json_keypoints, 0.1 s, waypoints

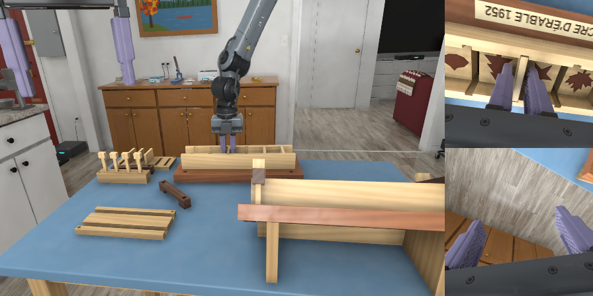R 317 46 1227, 0 0 -100, 0 100 0, 94. L -65 434 912, 0 0 -100, 54 84 0, 20. Base. Camera 680 42 1263, -83 41 -37, 46 89 -5
{"right": {"points": [317.0, 46.5, 1346.6, 317.1, -10.5, 1226.6, 317.0, 103.5, 1226.5]}, "left": {"points": [-65.2, 433.8, 1031.7, -53.9, 450.9, 911.8, -75.6, 417.4, 911.7]}, "base": [0.0, 0.0, 0.000]}

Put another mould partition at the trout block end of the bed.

{"right": {"points": [317.1, 46.5, 1346.2, 317.2, -10.6, 1226.2, 317.1, 103.4, 1226.2]}, "left": {"points": [-65.0, 433.6, 1041.8, -54.0, 450.8, 921.9, -75.6, 417.3, 921.7]}, "base": [0.3, -0.3, 0.000]}
